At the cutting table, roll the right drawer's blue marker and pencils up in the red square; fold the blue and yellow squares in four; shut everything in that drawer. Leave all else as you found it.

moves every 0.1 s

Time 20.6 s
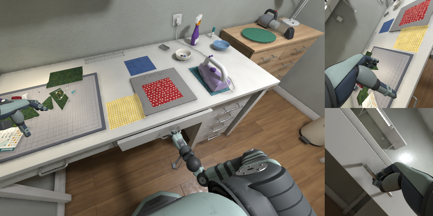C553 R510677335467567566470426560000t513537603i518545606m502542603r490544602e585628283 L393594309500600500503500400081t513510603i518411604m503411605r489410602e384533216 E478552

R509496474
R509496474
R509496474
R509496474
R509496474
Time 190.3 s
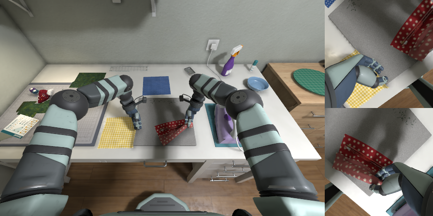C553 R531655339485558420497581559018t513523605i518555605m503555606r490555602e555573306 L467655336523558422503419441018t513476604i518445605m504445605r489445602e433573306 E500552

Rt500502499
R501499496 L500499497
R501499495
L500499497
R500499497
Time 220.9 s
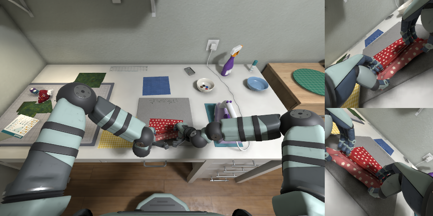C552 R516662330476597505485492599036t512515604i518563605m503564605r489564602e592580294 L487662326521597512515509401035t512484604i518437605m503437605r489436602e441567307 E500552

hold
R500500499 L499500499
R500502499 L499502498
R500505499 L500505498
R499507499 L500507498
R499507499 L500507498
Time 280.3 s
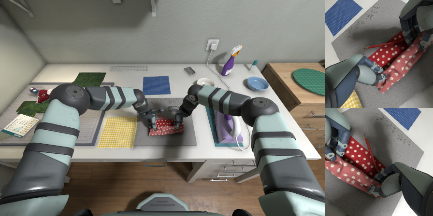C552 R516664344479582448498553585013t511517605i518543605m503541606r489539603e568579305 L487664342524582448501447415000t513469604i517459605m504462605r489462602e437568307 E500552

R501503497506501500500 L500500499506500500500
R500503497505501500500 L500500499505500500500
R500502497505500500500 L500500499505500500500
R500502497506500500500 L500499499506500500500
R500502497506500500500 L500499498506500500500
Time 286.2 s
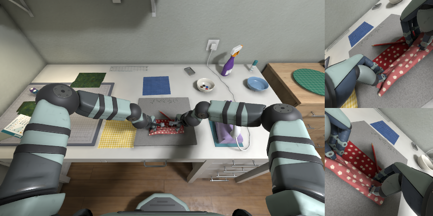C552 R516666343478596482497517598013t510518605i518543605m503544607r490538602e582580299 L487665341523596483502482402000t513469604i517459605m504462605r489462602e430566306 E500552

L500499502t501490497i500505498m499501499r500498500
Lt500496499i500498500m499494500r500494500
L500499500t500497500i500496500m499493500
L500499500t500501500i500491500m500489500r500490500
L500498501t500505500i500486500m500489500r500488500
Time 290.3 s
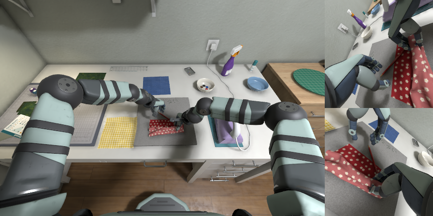C552 R517662341474594477501524597013t510518605i518544606m503544606r489539603e583578299 L493652359499600491431493428038t513486604i518435606m503435605r489434602e436560306 E500552

R500498499499501501500 L506500504503513501500
R500498499499500501500 L506500504504513501500
R500498499499500501500 L507500504505513501500
R500498499499501501500 L506501503505513501500
R500498498499501501500 L507501503505513500500
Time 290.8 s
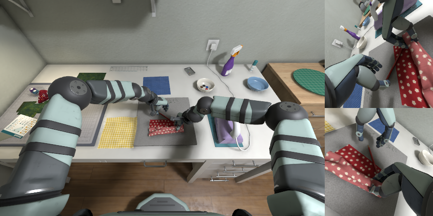C552 R517661341472593475501526597013t510519605i518544606m503544606r489539603e583578299 L496653362496600499415496447039t513486604i518435605m503434605r489434602e440562306 E500552

R500498498499500501500 L507501503504513500500
R499498499499500501500 L507502503504513500500
R499498499499501501500 L508503503505513500500
R500498498499501501500 L508504503505513500500
L508504503505513500500
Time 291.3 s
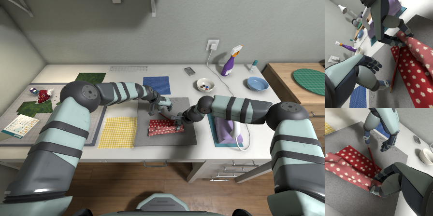C552 R517661341470592474502528596013t510519605i518544606m503544606r489539603e584578298 L501655364496600508405499469039t513486604i518435605m503434605r489434602e445566307 E500552

R500498499499500501500 L508505503505513500500
L509506503505512500500
R500498499499501501500 L509507502505512500500
L508510502504512500500
R499499498499500500500 L508512502502510500500
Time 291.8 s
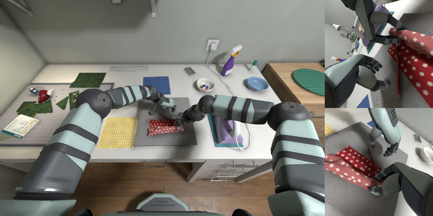C552 R517660341469591472502530595013t510519605i518544606m503544606r489539603e584578298 L505658367498599516401500490039t513486604i518435605m503434605r489434602e451574307 E500552

R499499498499500500500 L507515501501508500500
L505516500501505500500
L503510499500503500500
L501502499500501500500
L499499498
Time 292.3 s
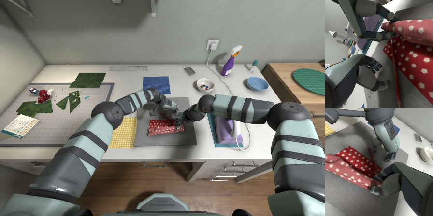C552 R517660341468591472502531595013t510519605i518544606m503544606r489539603e584577298 L509665368500598517400500501039t513486604i518435605m503434605r489434602e456584305 E500552

hold
hold
hold
hold
hold
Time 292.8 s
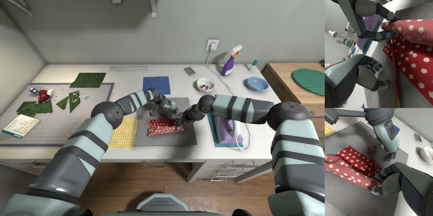C552 R517660341469591472502531595013t510519605i518544606m503544606r489539603e584577298 L509665368500598518400500501039t513486604i518435605m503434605r489434602e456584305 E500552

hold
hold
hold
Lt500499500i500501500m500501500r500501500
Lt500496500i500503500
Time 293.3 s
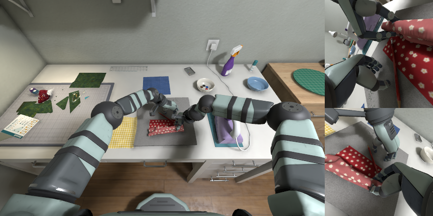C552 R517660341469591472502531595013t510519605i518544606m503543606r489539603e584577298 L509665368500598518400500501039t513486604i518435605m503434605r489434602e456584305 E500552

L498499497499500500500t500499500i500501500
L497499496t500498500i500502500r500502500
L497500497499500500500t500494499i500504499m500503499r500503500
L497500497499500500500t500499500i500502500m500503500
Lt500498500i500502500m500501500r500502500
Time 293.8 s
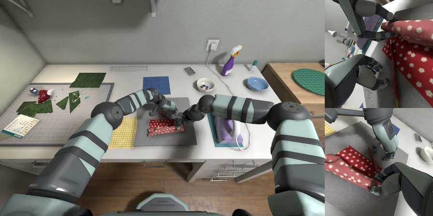C552 R517660341469591472502531595013t510519605i518544606m503543606r489539603e584577298 L508666368500599516400500501031t513481604i518439605m503437605r489437602e456585305 E500552

L498500497499499499500t500502501
Lt500501500m501500500
L499501498499500500500t500495500i500503500m500502500
L499502498t500499500i500501500
L499503497t500496500i500502500m500501500
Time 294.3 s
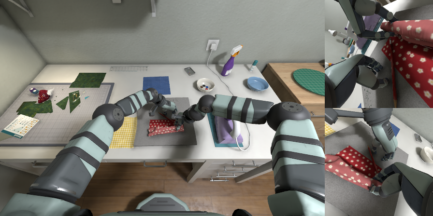C552 R517660341469591472502531595013t510519605i518544606m503543606r489539603e584577298 L508667368500599514400500500028t513480604i518441605m503439605r489438602e456587305 E500552

L499502497t500502500i500499500m500501500
L499503498
L499498498i500498500
L498498497i500497500
Li500498500
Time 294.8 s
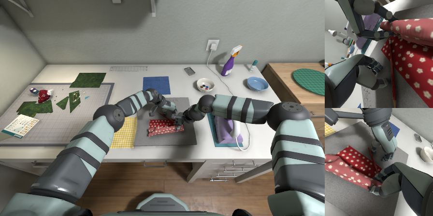C552 R517660341469591472502531595013t510519605i518544606m503543606r489539603e584578298 L508667368500599514400500500030t513482604i518440605m503439605r489438602e456587305 E500552

hold
hold
hold
L499498497500500499500
L499498496i500501500
L498498495500500498500
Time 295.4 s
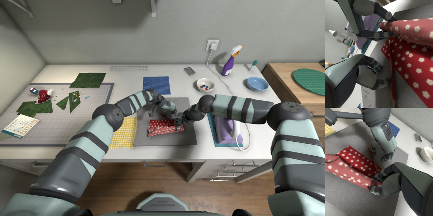C552 R517660341469591472502531595013t510519605i518544606m503543606r489539603e584577298 L507667367501599514400501500030t513482604i518439605m503439605r489438602e456587305 E500552

L497498494500500497500
L497498493
L496498491
L494498490499500499500
L493498491
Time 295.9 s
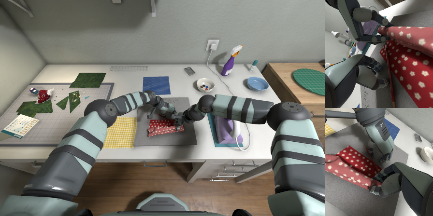C552 R517660341469591472502531595013t510519605i518544606m503543606r489539603e584577298 L506667364504599513400504500030t513482604i518440605m503439605r489438602e451582306 E500552

L493499491499500500500
L493498490499500500500
L493499490498499500500
L494499490498499500500
L495499490498498500500
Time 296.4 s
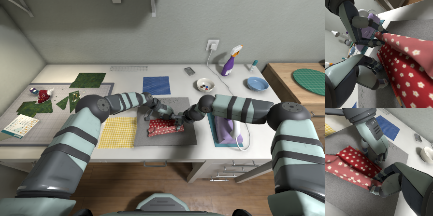C552 R517660341469591472502531595013t510519605i518544606m503543606r489539603e584577298 L503667360504599511400504499030t513482604i518440605m503439605r489438602e447578307 E500552

L495499490498498500500
L496499491498498500500
L496499490498498500500
L495499490498497500500
L495499490498497500500
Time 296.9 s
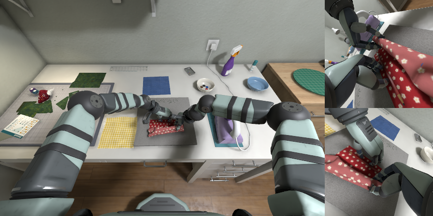C552 R517660341469591472502531595013t510519605i518544606m503543606r489539603e584577298 L501667355504600507400504494030t513482604i518440605m503439605r489438602e443574307 E500552

L497499490498497500500
L497499490498498500500
L497499490498498499500
L497499490497498499500
L498499490497498500500
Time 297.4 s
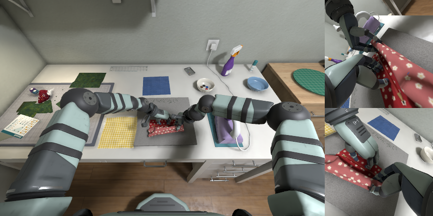C552 R517660341469591472502531595013t510519605i518544606m503543606r489539603e584577298 L499666350504600503401505490030t513482604i518440605m503439605r489438602e440572307 E500552

L499499490497498500500
L499500491498499500500
L499499492498500500500
L500499493
L500499494
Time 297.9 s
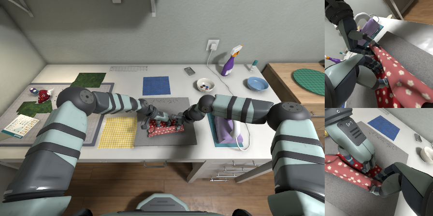C552 R517660341469591472502531595013t510519605i518544606m503543606r489539603e584577298 L499667346504600499401504488030t513482604i518440605m503439605r489438602e439570307 E500552

L500499496
hold
hold
hold
R500500498500501500500 L499500497499501499500
